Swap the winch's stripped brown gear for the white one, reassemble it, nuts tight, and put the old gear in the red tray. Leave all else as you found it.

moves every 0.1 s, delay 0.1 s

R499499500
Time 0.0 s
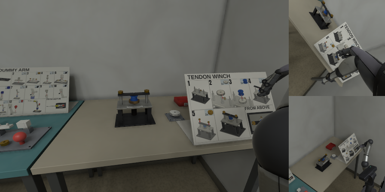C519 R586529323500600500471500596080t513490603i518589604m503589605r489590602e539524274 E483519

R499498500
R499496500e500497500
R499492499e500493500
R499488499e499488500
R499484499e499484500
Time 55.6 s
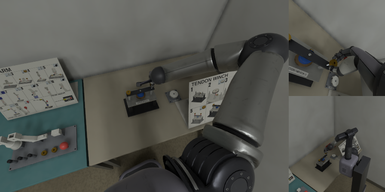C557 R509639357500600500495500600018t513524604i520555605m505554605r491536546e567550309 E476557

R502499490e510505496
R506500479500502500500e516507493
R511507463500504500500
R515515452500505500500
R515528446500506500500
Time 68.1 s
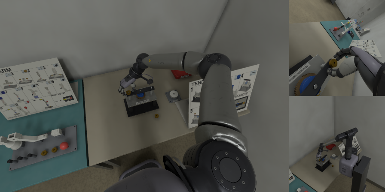C557 R477644347500600499407500463038t513514604i520564605m506564605r492534555e553571319 E476557

hold
R500499499500498500500t500504500i500497500m500497500
R499499499500497500500t500512500i500489500m500489500
R499499499500495500500t500512500i500489500
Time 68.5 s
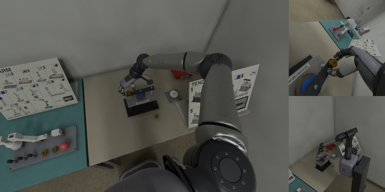C557 R477644347500600499407500463035t513516604i520563605m506563605r492534555e553571319 E476557

R499499499501495500500t500501500i500499500m500499500
R499499498501493500500t501507498i500498499m500498499r500500499
R500499498500489500500t501515495i499494498m499495498r500500498
R499499499500471500500t502521493i499489497m499490497r500500497
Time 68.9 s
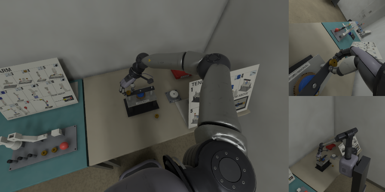C557 R477644347500600500410500457021t513523604i520557605m506557605r492534555e552572320 E476557

R499499499500451500500
R499499499500435500500r500500498
R499499498500428500500r500500498
R499499498500426500500t501518494r500500498
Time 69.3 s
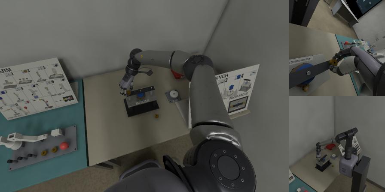C557 R477644347500600500443500418017t513525604i520556605m505555604r492534552e542575322 E476557

R499499498500425500500r500500498
R500499498500425499500
R500499498500425499500r500501498
R500499498500425499500
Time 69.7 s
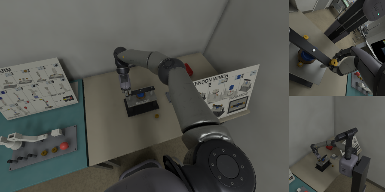C557 R477644347499600500523500403017t513525604i520556605m505554604r492534550e521578321 E476557

R500499499501425499500
R501499499501425499500
R501499499501424499500r500501499
R501499499501424499500
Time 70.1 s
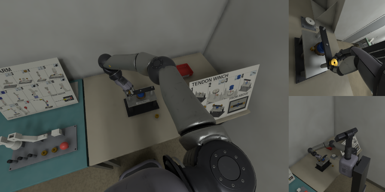C557 R477644347499600500587501451017t513525604i520556605m505554604r492535548e513574319 E476557

R501499500500425499500
R501499500500425500500
R501499500500425500500
R500499500500425500500
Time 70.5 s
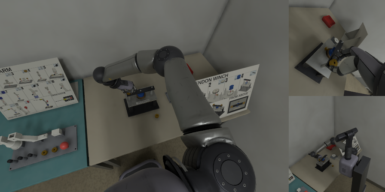C557 R477644347500600500595500532017t512525604i520555605m505554604r492536548e517566320 E476557

R500500500500425500500
R500500500500426500500e544480500
R500500500500425500500
R500500500500425500500
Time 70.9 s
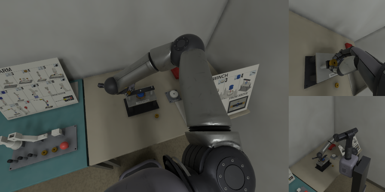C557 R477644347500600500540500592017t512524604i520555605m505554604r492536548e527557321 E476557

R499499500500429500500
R499499500500448500500
hold
hold
